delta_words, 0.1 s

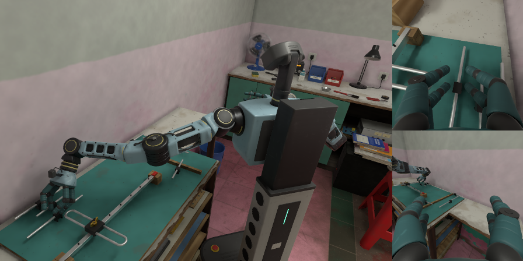R 334 525 1359, -99 7 -14, -15 -12 98, 112, tips 19 -66 131, 19 66 131, -19 66 131, -19 -66 131. L -434 727 711, -18 72 -67, -97 0 26, 27, tips 19 22 131, 19 -21 131, -19 -22 132, -19 22 131. Base. Camera 804, 4 47 88, 100 -9 0

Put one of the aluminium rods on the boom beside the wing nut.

R right 0 tipaway 0 L left 1 down 16 away 1 tipaway 0 open 1t500500501i500500500m500500500r500500500 B500500500
